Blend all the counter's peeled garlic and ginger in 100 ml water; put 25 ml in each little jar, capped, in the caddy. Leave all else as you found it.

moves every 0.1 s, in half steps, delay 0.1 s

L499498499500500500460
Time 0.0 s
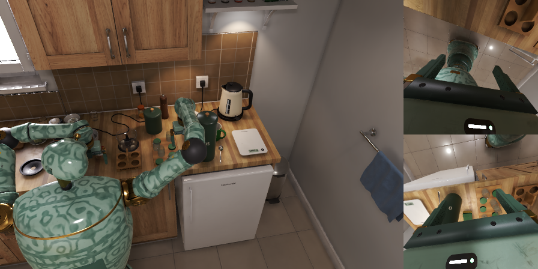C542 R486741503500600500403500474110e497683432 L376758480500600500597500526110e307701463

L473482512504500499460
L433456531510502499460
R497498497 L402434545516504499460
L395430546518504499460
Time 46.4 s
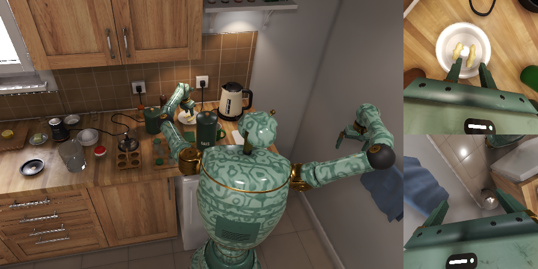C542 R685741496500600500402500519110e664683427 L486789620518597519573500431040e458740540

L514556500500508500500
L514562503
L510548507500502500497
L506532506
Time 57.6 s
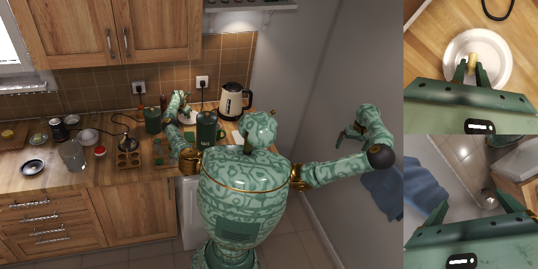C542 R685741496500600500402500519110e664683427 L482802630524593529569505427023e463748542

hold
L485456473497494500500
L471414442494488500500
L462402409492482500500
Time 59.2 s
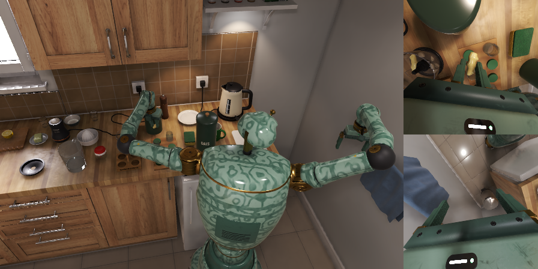C542 R685741496499600500402499519110e664683427 L431772565507599510597496475023e416735491

L366520471486476508500
L377536479489478508500
L396548484490482507500
L438534490494488506500
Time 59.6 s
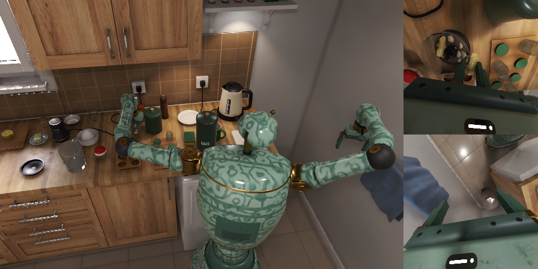C542 R685741496500600500402500519110e664683427 L406779560502600501599499490023e416735489

L476514495
hold
hold
hold
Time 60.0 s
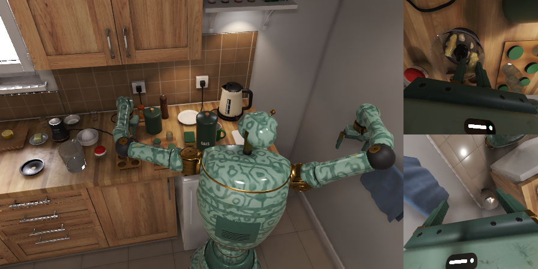C542 R685741496500600500402500519110e664683427 L403781559500600500600500492023e416735489

hold
hold
L500498500500500500510
hold
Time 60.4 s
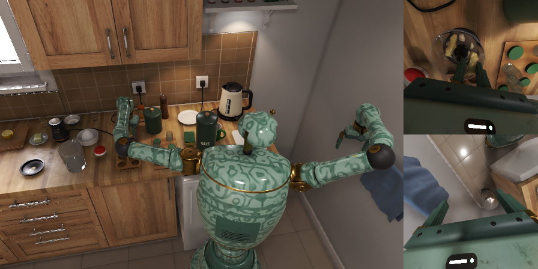C542 R685741496500600500402500519110e664683427 L403781559500600500600500492033e416735489

hold
hold
hold
hold
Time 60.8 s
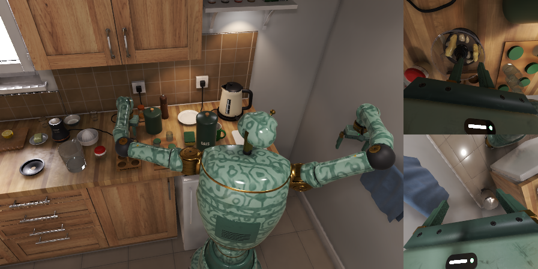C542 R685741496500600500402500519110e664683427 L403781559500600500600500492033e416735489

hold
hold
L503496500500504500500
L520476500497522500500
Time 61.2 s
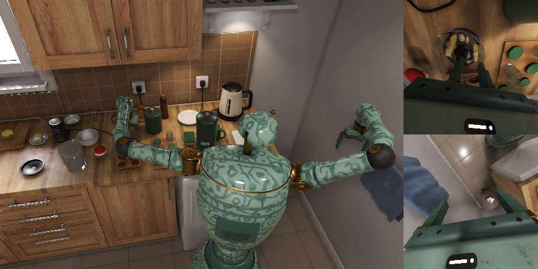C542 R685741496500600500402500519110e664683427 L403781559500600500600500491033e416735489

L538458502494542500500
L556462507493558498500
L566476508493568498500
L569486508493572498500
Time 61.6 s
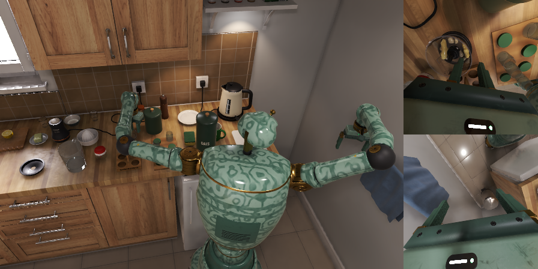C542 R685741496500600500402500519110e664683427 L414774561500600496589498455033e417735493

L569488508492572497500
L569488508492570494500
L571486510492572494500
L572486508493572493500e514490534
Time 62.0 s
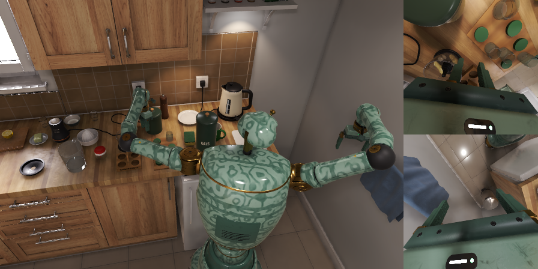C542 R685741496500600500402500519110e664683427 L428772563500599490556492417033e420736500

L569486508492570491500e515486536
L569486508493570490500e515480533
L569486508493570490500e518476536
L569486508492570489500
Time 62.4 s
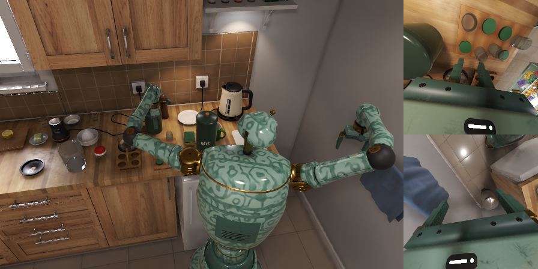C542 R685741496500600500402500519110e664683427 L443769565500599484507484402033e423732507

L571486507493570487500
L569486508493570487500e525476537
L569486508493570484500
L569486508493570484500
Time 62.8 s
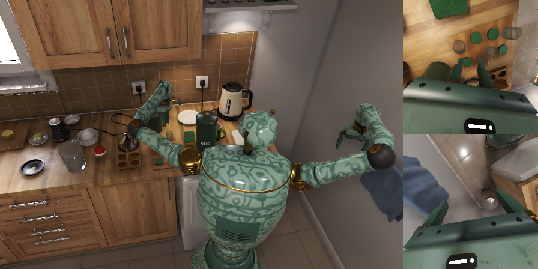C542 R685741496500600500402500519110e664682427 L457766567501598478457481412033e429727515

L569488508492568483500
L569486508493568481500
L569486508493568481500
L569486508493568481500
